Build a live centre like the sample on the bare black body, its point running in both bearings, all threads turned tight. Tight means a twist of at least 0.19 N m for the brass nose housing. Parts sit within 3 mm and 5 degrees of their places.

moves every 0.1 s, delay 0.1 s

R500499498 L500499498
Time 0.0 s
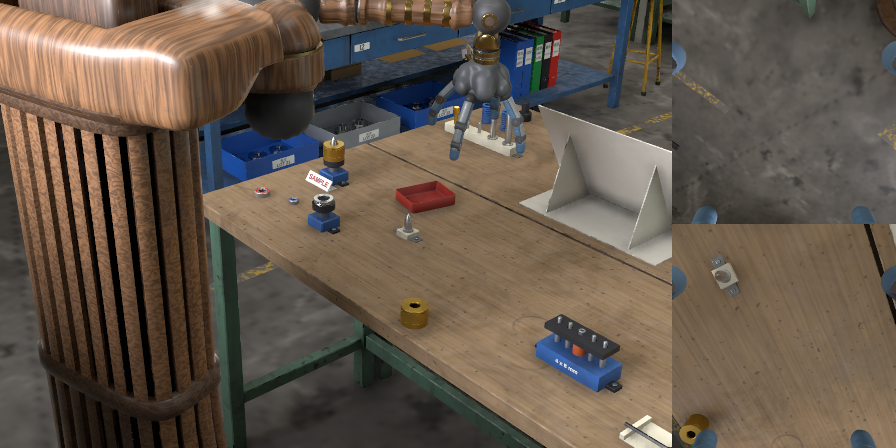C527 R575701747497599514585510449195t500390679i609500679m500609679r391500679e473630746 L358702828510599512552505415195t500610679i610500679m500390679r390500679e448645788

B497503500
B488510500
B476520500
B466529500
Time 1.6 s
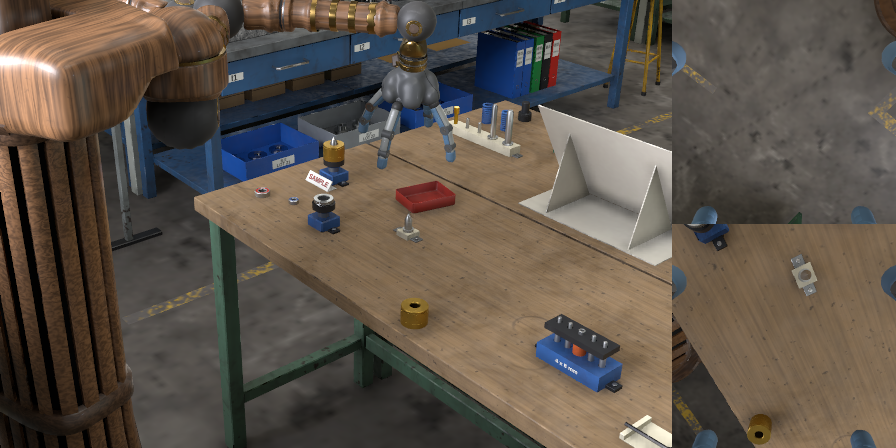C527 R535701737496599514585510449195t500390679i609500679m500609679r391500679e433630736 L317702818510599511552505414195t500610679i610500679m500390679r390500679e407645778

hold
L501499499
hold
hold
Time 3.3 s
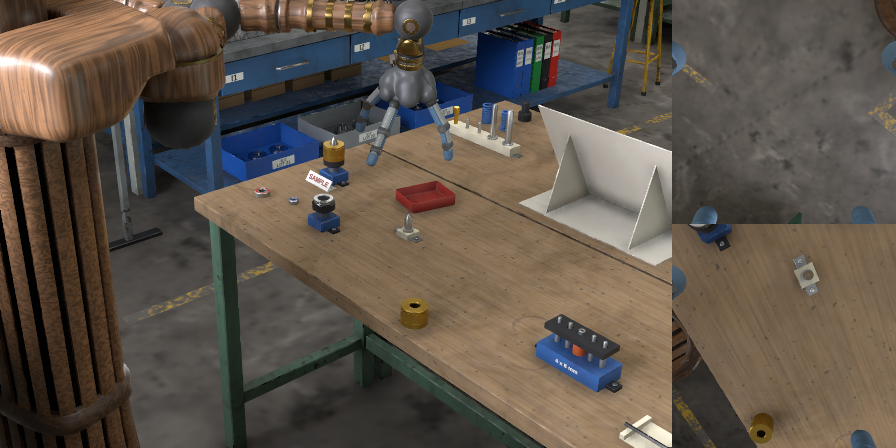C527 R533701737497599514585510449195t500390679i646500657m500609679r354500657e432631736 L316702818510599512552505415195t500610679i610500679m500390679r390500679e407645778

hold
hold
hold
R493501505t500502500m500499500e501558499
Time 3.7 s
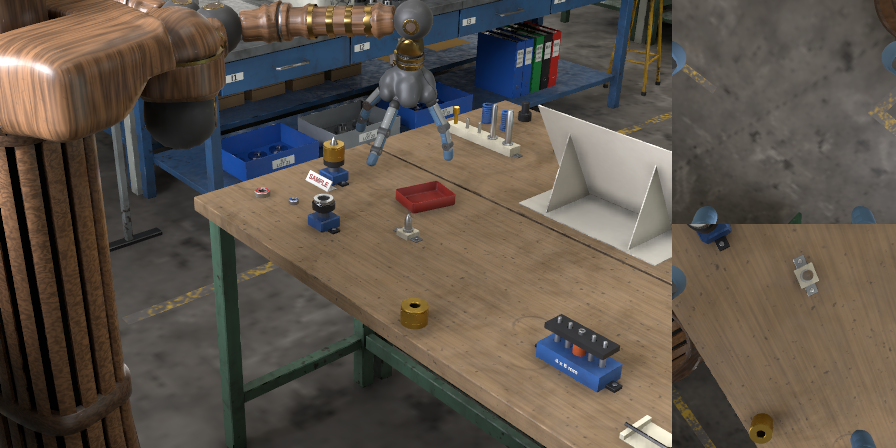C527 R534701737497599514585510449195t500390679i646500657m500609679r354500657e432638736 L316702818510599512552505415195t500610679i610500679m500390679r390500679e407645778

R485504514501499499500t500508500m500493500e493563498
R474510525503497496500t500512500m500488500e472542497
R468510531507496493500t500511500m500489500e457518496
R466510531510494491500t500508500m500489500e451515494
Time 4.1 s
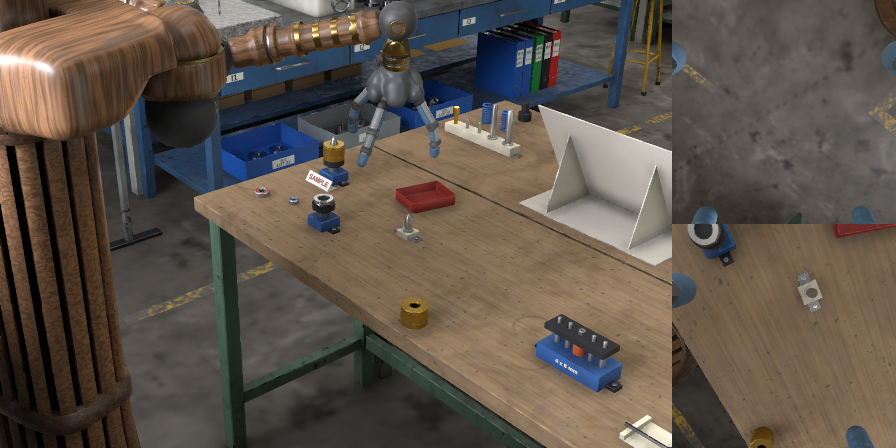C527 R526703745501599517587508451179t500401679i646500657m500600679r354500657e426654736 L317702818510599511552505415195t500610679i610500679m500390679r390500679e407645778

R468509529511492489500t500505500m500489500e451521490
R473510525511491488500t500505500m500489500e458530487
R477511522512491489500t500506500m500489500e462531485
R479511520512491489500t500507500m500489500e463528483
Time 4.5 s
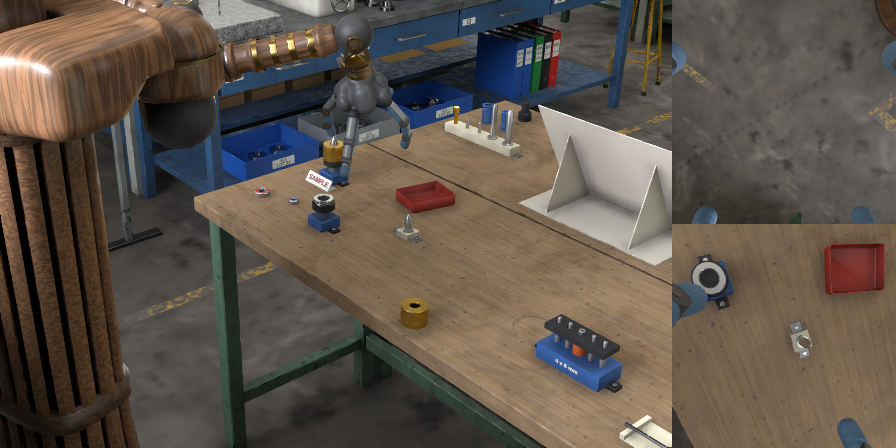C527 R513708758514593533593499463158t500409679i646500657m500586679r354500657e405664732 L316702818510599512552505415195t500610679i610500679m500390679r390500679e407645778

R480509518511490489500t500508500m500489500e465526482
R480509517510490488500t500508500m500489500e470526481
R480510517510489488500t500508500m500489500e473530479
R481510517509489488500t500508500m500488500e479539475
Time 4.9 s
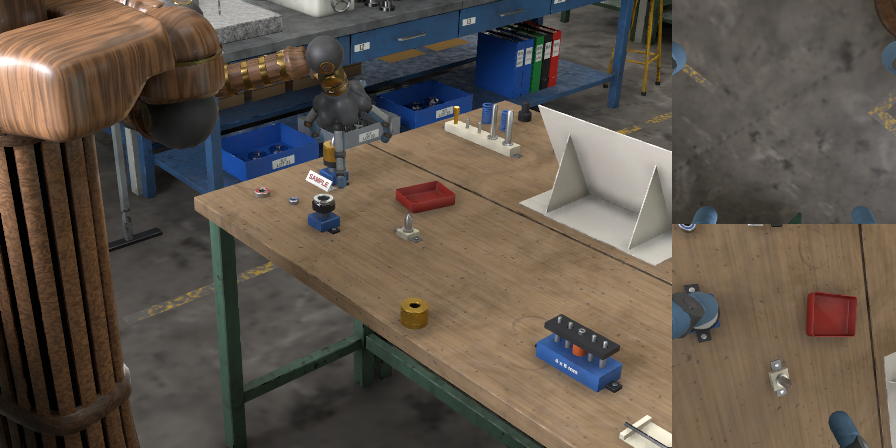C527 R505712768523584550596487476134t500419679i646500657m500573679r354500657e389675724 L316702818510599512552505415195t500610679i610500679m500390679r390500679e407645778

R482510516508488488500t500508500m500488500e483540474
R482511517507487488500t500508500m500488500
R482511517505487488500t500509500m500487500e485523479
R482512517503487489500t500511500m500487500e491524480
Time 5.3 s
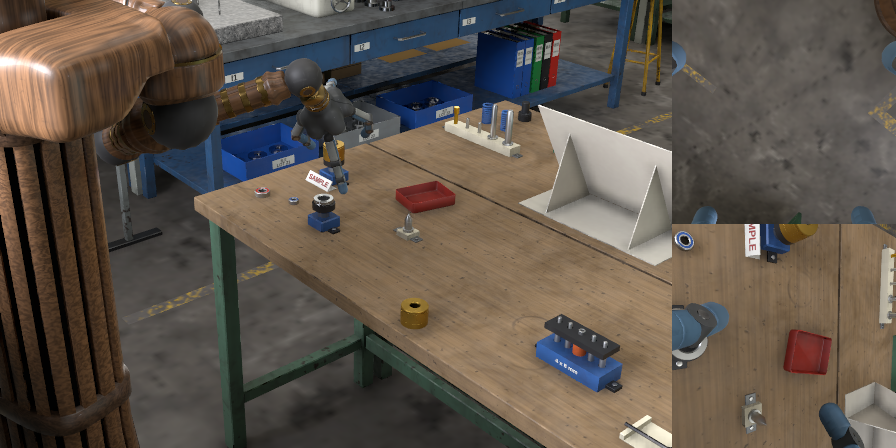C527 R497716776527573563595471492110t500429679i646500657m500559679r354500657e380691713 L316702818510599512552505415195t500610679i610500679m500390679r390500679e407645778

R482512517500486489500t500512500m500487497e499531479
R484512516498485489500t500512500m500487491e503530481
R484512516498485489500t500513499m500488488e504524484
R485512515497485489500t500513498m500489487
